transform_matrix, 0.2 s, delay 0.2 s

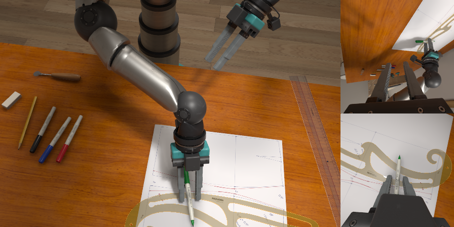R 570 -304 19, 42 -25 -87, -49 -87 2, 27. L 377 -92 178, 3 -70 -71, 96 -17 21, 31. Camera 762 -512 775, -45 34 -83, 58 81 1
right matrix: 0.762 -0.491 0.422 0.570 -0.421 -0.871 -0.253 -0.304 0.492 0.016 -0.871 0.019; gripper: 0.027
left matrix: 0.273 0.962 0.029 0.377 0.688 -0.174 -0.704 -0.092 -0.672 0.212 -0.709 0.178; gripper: 0.031

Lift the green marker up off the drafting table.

right matrix: 0.759 -0.498 0.420 0.569 -0.427 -0.867 -0.257 -0.305 0.492 0.016 -0.871 0.019; gripper: 0.000
left matrix: 0.273 0.962 0.029 0.377 0.689 -0.174 -0.704 -0.092 -0.672 0.212 -0.710 0.178
